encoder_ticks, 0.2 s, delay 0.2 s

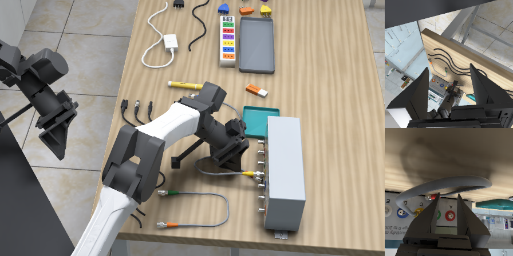R joints 30 63 48 39 129 47, 613 -71 16, 65 -35 -67, 46 89 -1, 32. L joints 29 -29 149 22 67 24, 230 112 96, 31 -61 -73, 31 79 -53, 75. Camera -42 -908 1210, 37 60 -71, 86 -51 2
2394,2765,2594,2492,3515,2583,32,2375,1723,3747,2293,2811,2323,75

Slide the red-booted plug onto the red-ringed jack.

2392,2767,2601,2478,3515,2582,32,2375,1723,3747,2293,2811,2323,75
